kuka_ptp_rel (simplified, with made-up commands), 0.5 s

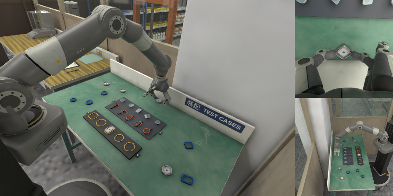R joints 29 60 -1 72 -10 51 -110, 666 -339 59, 8 -1 -100, 42 91 2, 44, tips 0 -36 158, 30 108 170, 0 32 160, -30 108 170. Torso joints 828. Base. Camera -180 -493 685, 78 22 -58, 31 -95 6

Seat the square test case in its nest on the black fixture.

PTP_REL {A1 -6.32, A2 -6.69, A3 -4.60, A4 14.35, A5 6.36, A6 -7.42, A7 22.48}
GRIP(29.3)
SET_torso({t1 -1.3})
